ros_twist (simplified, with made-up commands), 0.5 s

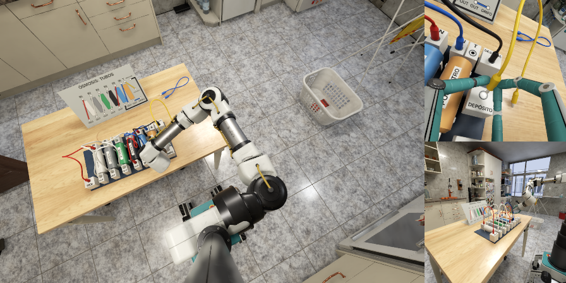R 570 36 110, 77 -17 -62, -22 -98 0, 8, tips 0 -15 198, 4 7 196, -4 7 196. Base. Camera 46 -28 1123, 32 -16 -93, -44 -90 0

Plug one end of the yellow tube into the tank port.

twist: {linear: {x: 0.001, y: -0.003, z: -0.037}, angular: {x: 0.01, y: -0.09, z: 0.00}}
gripper: {position: 0.011}
thumb: {thumb_x: 0.000, thumb_y: 0.000, thumb_z: 0.000}
index: {index_x: -0.002, index_y: 0.000, index_z: 0.000}
middle: {middle_x: 0.000, middle_y: 0.000, middle_z: 0.000}
cmd_vel: {linear: {x: 0.000, y: 0.000}, angular: {z: 0.000}}
